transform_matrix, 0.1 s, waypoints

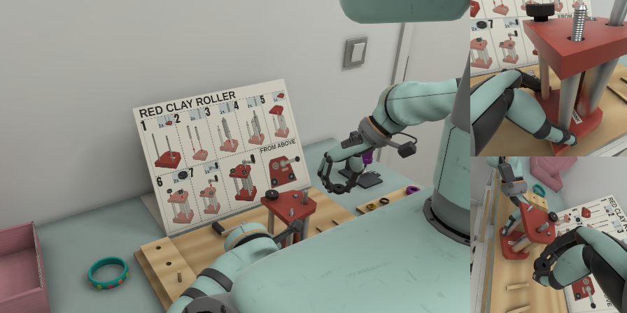R 403 -292 167, 0 -1 -100, 64 76 -1, 19, tips 13 22 104, 18 55 105, 3 53 105. L 435 -175 36, -2 -68 -74, -100 0 2, 76, tips 15 5 104, 19 -82 107, 5 -85 107. Base. Camera -91 240 614, 76 -45 -48, -51 -86 0
right matrix: -0.765 0.644 0.000 0.403 0.644 0.765 -0.007 -0.292 -0.005 -0.005 -1.000 0.167; gripper: 0.019; thumb: 0.013 0.022 0.104; index: 0.018 0.055 0.105; middle: 0.003 0.053 0.105
left matrix: 0.016 -1.000 -0.016 0.435 -0.736 -0.001 -0.677 -0.175 0.677 0.023 -0.735 0.036; gripper: 0.076; thumb: 0.015 0.005 0.104; index: 0.019 -0.082 0.107; middle: 0.005 -0.085 0.107
base: 0.000 0.000 0.000

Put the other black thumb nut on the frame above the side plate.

right matrix: -0.920 0.392 -0.004 0.402 0.392 0.920 -0.005 -0.255 0.002 -0.006 -1.000 0.201; gripper: 0.005; thumb: 0.014 0.035 0.101; index: 0.018 0.046 0.103; middle: 0.004 0.049 0.103
left matrix: 0.008 -1.000 0.003 0.435 -0.744 -0.008 -0.668 -0.175 0.668 0.003 -0.744 0.033; gripper: 0.062; thumb: 0.007 -0.040 0.099; index: 0.018 -0.063 0.109; middle: 0.005 -0.068 0.106
